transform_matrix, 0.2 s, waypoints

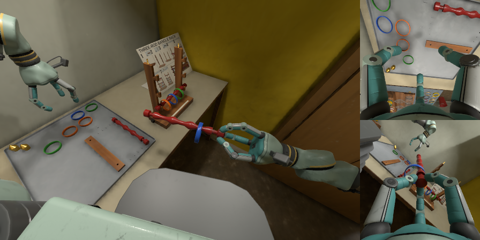R 342 -59 237, 14 99 5, 95 -15 26, 19, tips 0 -14 146, 16 10 146, -16 10 145. L 396 563 221, 0 0 -100, 28 -96 0, 86, tips 0 51 147, 44 -25 146, -44 -25 146. Base. Head 12 48. Camera 100 19 553, 65 14 -75, 21 -98 0
right matrix: -0.267 0.953 0.145 0.342 -0.011 -0.153 0.988 -0.059 0.964 0.262 0.052 0.237; gripper: 0.019; thumb: 0.000 -0.014 0.146; index: 0.016 0.010 0.146; middle: -0.016 0.010 0.145
left matrix: 0.961 0.276 0.001 0.396 0.276 -0.961 0.002 0.563 0.001 -0.001 -1.000 0.221; gripper: 0.086; thumb: 0.000 0.051 0.147; index: 0.044 -0.025 0.146; middle: -0.044 -0.025 0.146
base: 0.000 0.000 0.000
head: 0.210 0.838

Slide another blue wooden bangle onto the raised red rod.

right matrix: -0.266 0.953 0.144 0.344 -0.015 -0.154 0.988 -0.059 0.964 0.261 0.055 0.237; gripper: 0.004; thumb: 0.000 0.005 0.136; index: -0.017 -0.005 0.121; middle: 0.015 -0.004 0.124
left matrix: 0.961 0.276 -0.002 0.398 0.276 -0.961 0.003 0.563 -0.001 -0.004 -1.000 0.221
base: 0.003 0.000 0.022
head: 0.207 0.838
